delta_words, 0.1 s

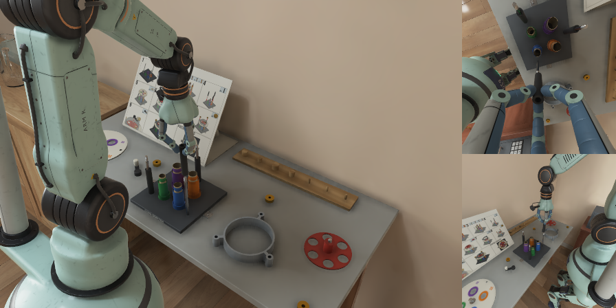R -115 600 838, 4 100 -3, 99 -4 10, 11, tips 0 -14 146, 11 6 145, -13 6 145. Base. Camera 847, 1 59 80, 100 -1 0

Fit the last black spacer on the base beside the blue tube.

R down 13 tipaway 0 close 11t500516491i485488489m515489490 B500500500
